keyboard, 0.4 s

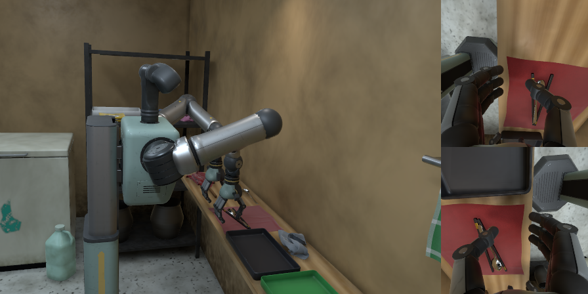R 74 627 1434, 0 100 0, -95 0 -31, 53, tips 0 -38 145, 23 33 147, 0 33 147, -23 33 146. L 9 625 1640, 1 100 0, 95 0 30, 38, tips 0 29 145, 23 -28 146, 0 -27 147, -23 -27 146. Base. Camera 691, 1 23 97, 100 -6 0

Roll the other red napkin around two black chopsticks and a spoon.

R> a2 f16 s5 x15 thumb 0 5 0 index 0 -6 0 middle 0 -6 0 ring 0 -6 0 L> a2 f17 x4 thumb 0 -3 -1 middle 0 1 0
